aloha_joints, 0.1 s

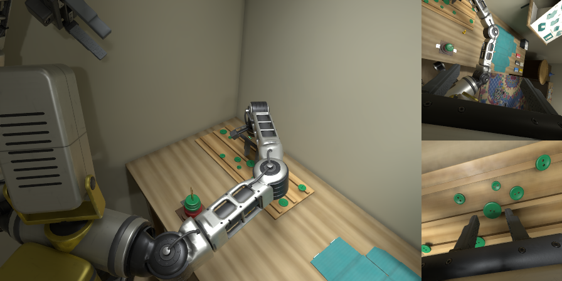R joints 103 39 -103 59 -79 92 -123, 565 -319 59, 0 0 -100, 62 79 0, 47. L joints 157 7 -77 40 -25 102 -134, 226 -43 581, 1 -71 -70, -54 -60 59, 110. Torso joints 231. Base. Camera -181 -378 754, 73 22 -64, 29 -96 0
[2.743, 0.122, -1.341, 0.695, -0.443, 1.781, -2.338, 1.00, 1.800, 0.681, -1.791, 1.034, -1.380, 1.604, -2.141, 0.43, 0.231, 0.000, 0.000, 0.000]

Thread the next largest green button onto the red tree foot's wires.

[2.743, 0.122, -1.340, 0.695, -0.443, 1.781, -2.338, 1.00, 1.797, 0.681, -1.791, 1.031, -1.383, 1.596, -2.146, 0.43, 0.231, 0.000, 0.000, 0.000]
